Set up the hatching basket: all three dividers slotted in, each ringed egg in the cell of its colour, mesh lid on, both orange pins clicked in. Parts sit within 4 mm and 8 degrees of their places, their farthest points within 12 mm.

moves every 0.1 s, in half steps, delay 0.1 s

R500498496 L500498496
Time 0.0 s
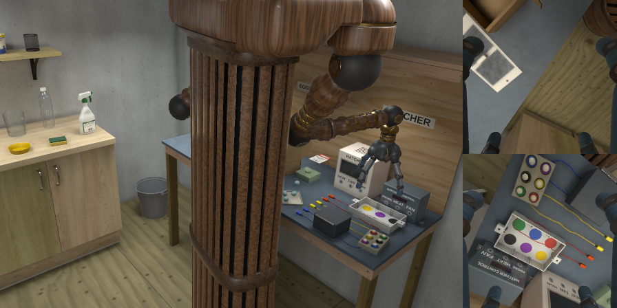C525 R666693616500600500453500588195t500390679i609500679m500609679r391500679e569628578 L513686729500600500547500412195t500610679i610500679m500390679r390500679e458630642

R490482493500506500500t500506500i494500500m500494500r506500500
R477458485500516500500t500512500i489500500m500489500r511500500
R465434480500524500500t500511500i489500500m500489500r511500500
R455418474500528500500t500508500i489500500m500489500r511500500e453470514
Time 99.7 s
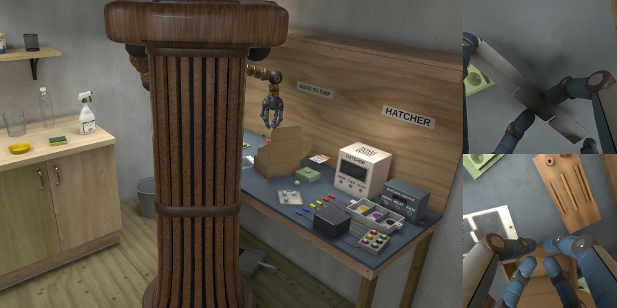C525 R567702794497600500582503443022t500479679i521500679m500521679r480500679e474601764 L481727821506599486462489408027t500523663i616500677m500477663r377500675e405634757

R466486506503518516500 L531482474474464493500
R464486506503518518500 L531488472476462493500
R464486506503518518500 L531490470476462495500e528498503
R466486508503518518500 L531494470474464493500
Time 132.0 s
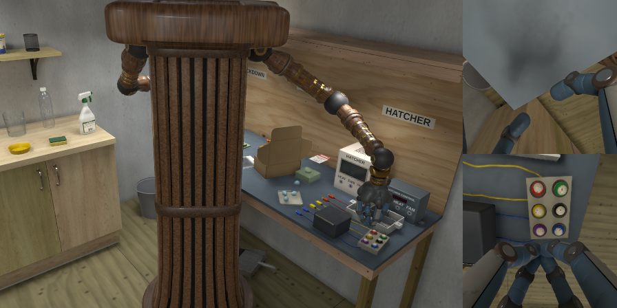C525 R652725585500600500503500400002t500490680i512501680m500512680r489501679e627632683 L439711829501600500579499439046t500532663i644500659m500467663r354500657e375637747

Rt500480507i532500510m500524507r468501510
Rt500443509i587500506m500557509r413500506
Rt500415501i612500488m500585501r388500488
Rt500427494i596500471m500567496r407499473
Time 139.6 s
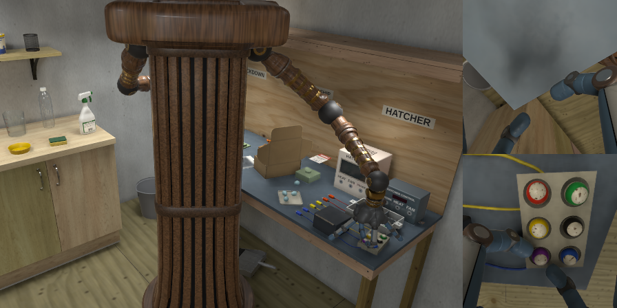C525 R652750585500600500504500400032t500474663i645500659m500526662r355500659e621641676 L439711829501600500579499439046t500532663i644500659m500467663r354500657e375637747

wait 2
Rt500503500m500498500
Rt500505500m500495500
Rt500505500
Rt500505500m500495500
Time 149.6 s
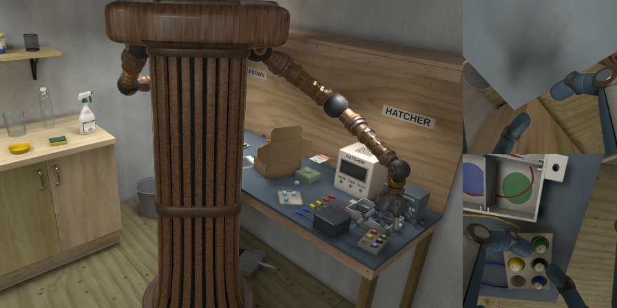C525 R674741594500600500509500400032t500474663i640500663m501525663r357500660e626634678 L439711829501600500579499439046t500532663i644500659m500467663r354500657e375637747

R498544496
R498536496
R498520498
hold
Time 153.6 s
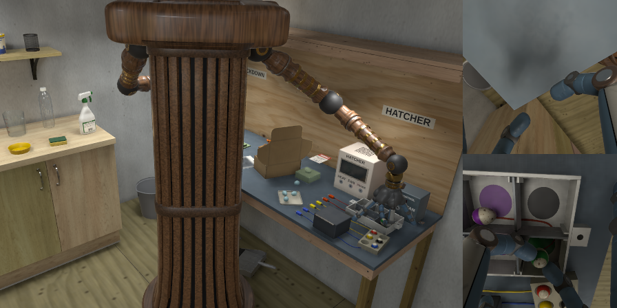C525 R682746617500600500495500400019t500481662i629500671m500519662r371500671e623635692 L439711829501600500579499439046t500532663i644500659m500467663r354500657e375637747

R498500498
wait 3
Rt500502498m500497498
Rt500501500m500499500
Rt500499500m500501500
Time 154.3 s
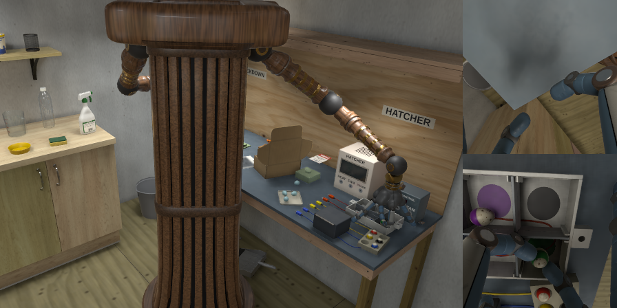C525 R681747617500600500495500400019t500481662i629500671m500519662r371500671e623635692 L439711829501600500579499439046t500532663i644500659m500467663r354500657e375637747

Rt500498500m500502500
hold
hold
hold
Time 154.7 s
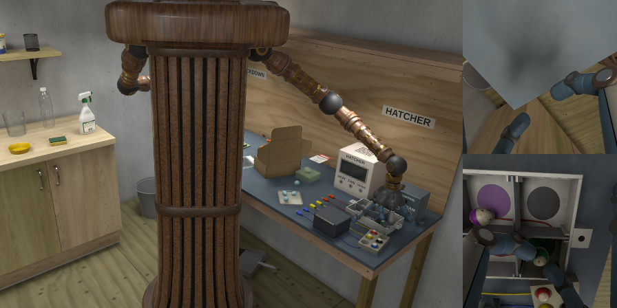C525 R681747617500600500495500400022t500479662i629500671m500521662r371500671e623635692 L439711829501600500579499439046t500532663i644500659m500467663r354500657e375637747

hold
Rt500499500
hold
hold
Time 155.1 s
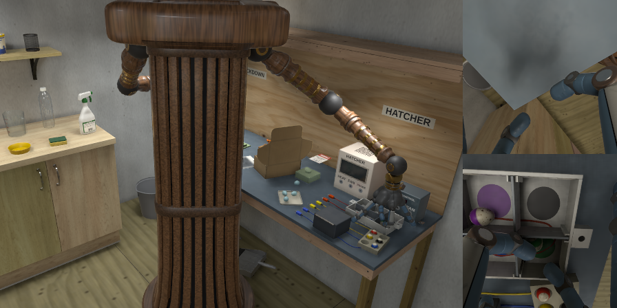C525 R681747617500600500495500400023t500479662i629500671m500521662r371500671e623635692 L439711829501600500579499439046t500532663i644500659m500467663r354500657e375637747

R498470498t500497501m500502500e511484511
R498442496500496500500t500495501m500504500
R497432486500484500500i508500495r493500495
R491442476500472500500t500498500i509500494
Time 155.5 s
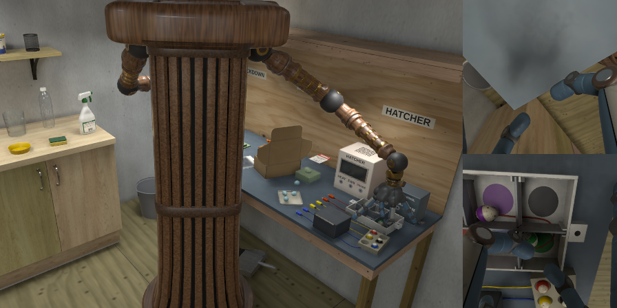C525 R682741617500600500496500400027t500476663i629500671m500523662r371500671e625632695 L439711829501600500579499439046t500532663i644500659m500467663r354500657e375637747

R485460471500458500500r493500495
R480482469500450500500i506500495r494500495e498508490
R479496471500446502500i509500493r494500495e493514486
R477502473500446502500i508500493e489520487
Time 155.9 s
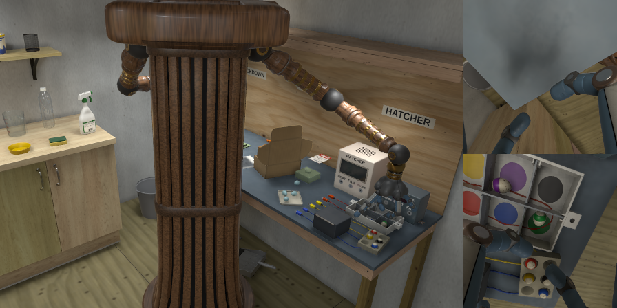C525 R679733612501600500526500403032t500474663i637500665m500525662r363500665e625632695 L439711829501600500579499439046t500532663i644500659m500467663r354500657e375637747

R477506473500446500500r495500495
R475506473502446498500r495500496
R475508475502446500500r495500496
R475510475500446500500i501500499e483526487
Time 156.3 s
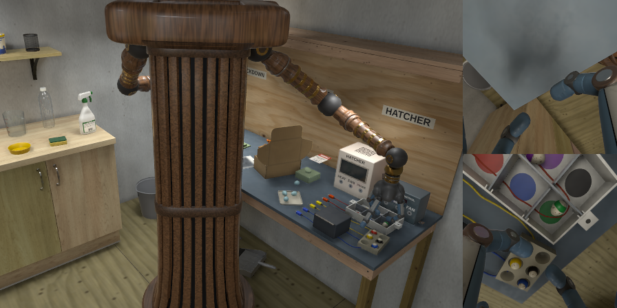C525 R674734606500600500563500422032t500474663i645500658m500525662r362500664e622637691 L439711829501600500579499439046t500532663i644500659m500467663r354500657e375637747

R475510475500446500500r495500495e483524489
R473510475500446500500e479526487
R473512475500446498500r496500497e477528487
R473512475500448498500
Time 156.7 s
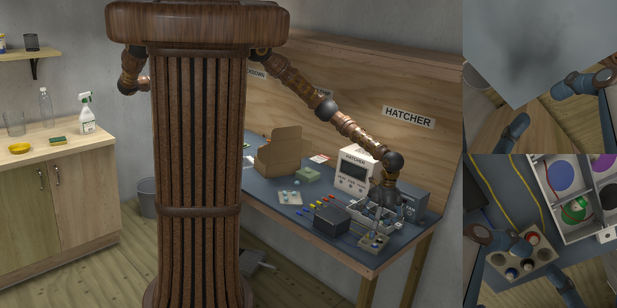C525 R669736601500600500589501454032t500474663i646500657m500525662r358500661e618643688 L439711829501600500579499439046t500532663i644500659m500467663r354500657e375637747

R471512475500448500500
R471512475500446500500
R469514474500446500500
R471514477500450500500e477524485
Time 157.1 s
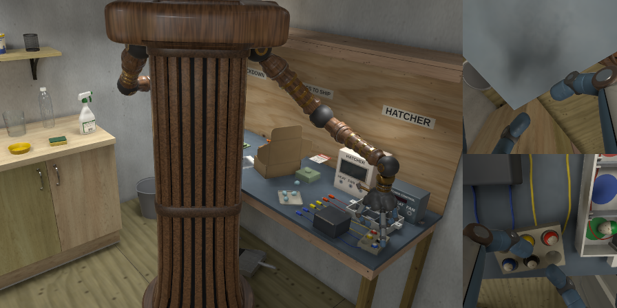C525 R663739596500600500600500494032t500474663i646500657m500525662r354500657e612650684 L439711829501600500579499439046t500532663i644500659m500467663r354500657e375637747

R481508485500470498500
R494502494500490498500
hold
hold
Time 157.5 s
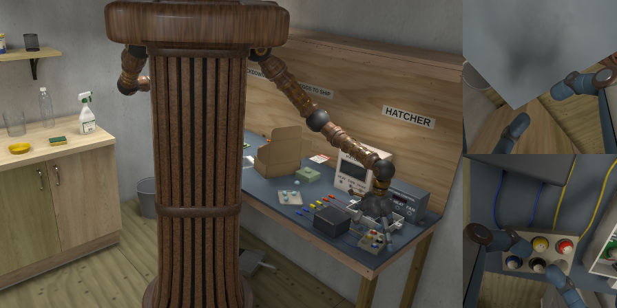C525 R659741593500600500598500518032t500474663i646500657m500525662r354500657e609653682 L439711829501600500579499439046t500532663i644500659m500467663r354500657e375637747

hold
R498520496
R496538496
R496544498
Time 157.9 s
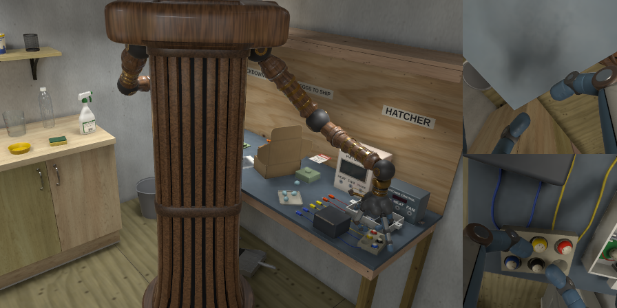C525 R660743593500600500598500518032t500474663i646500657m500525662r354500657e609654681 L439711829501600500579499439046t500532663i644500659m500467663r354500657e375637747

R498536498
R498520498
R498504498500500500500
Rm500501501
